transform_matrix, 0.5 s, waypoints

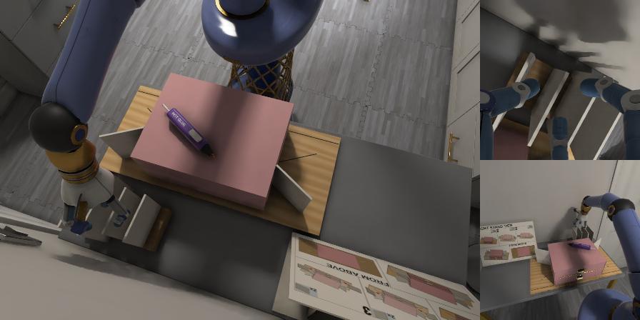R 768 -9 188, 36 2 -93, 7 -100 0, 50, tips 0 -33 147, 28 17 147, -28 16 147. Base. Camera 756 323 807, -32 -18 -93, -40 92 -4
matrix: 0.932 0.070 0.355 0.768 0.067 -0.998 0.022 -0.009 0.356 0.004 -0.934 0.188; gripper: 0.050; thumb: 0.000 -0.033 0.147; index: 0.028 0.017 0.147; middle: -0.028 0.016 0.147
base: 0.000 0.000 0.000

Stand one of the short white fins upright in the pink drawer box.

matrix: 0.931 0.072 0.357 0.769 0.069 -0.997 0.019 -0.011 0.357 0.007 -0.934 0.187; thumb: 0.000 -0.033 0.146; index: 0.029 0.017 0.147; middle: -0.029 0.017 0.147
